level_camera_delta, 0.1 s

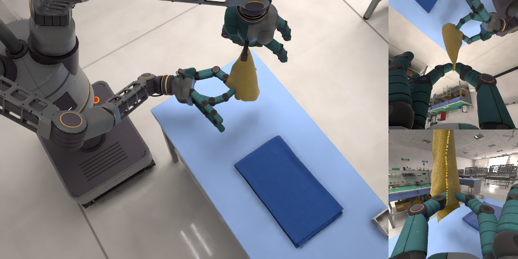R 79 1331 716, 97 -16 -15, -16 0 -99, 13, tips 0 -22 232, 37 161 209, 0 19 234, -37 164 207. L 127 1039 728, 4 96 26, -98 -1 20, 0, tips 0 17 232, 37 -124 232, 0 -11 235, -37 -124 232. Camera 2396, -4 93 37, 100 5 0

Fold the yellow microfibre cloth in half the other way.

R497501501500500500501t500500500i500504496m500500500r500499500 L500500500t500483492i500499500m500528486r500500500
